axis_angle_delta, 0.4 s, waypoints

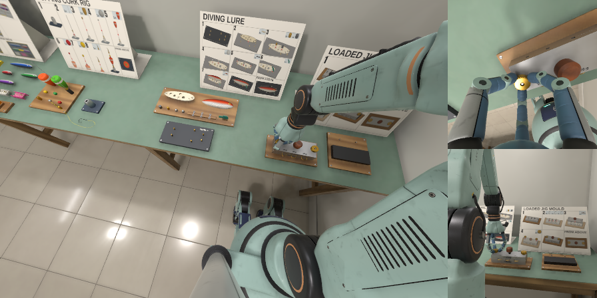R 326 51 68, 0 0 -100, -80 -60 0, 22, tips 0 -19 146, 17 9 146, -17 9 146. Base. Camera 36 222 624, 35 8 -93, 21 -98 0

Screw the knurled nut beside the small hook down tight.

position: 0.0 0.0 0.0; rotation: 0.01 0.00 -1.00 11.1; gripper: 3.0; thumb: 0.0 -0.3 -0.1; index: 0.4 0.2 -0.1; middle: -0.3 0.2 -0.1
base: 0.0 0.0 0.0
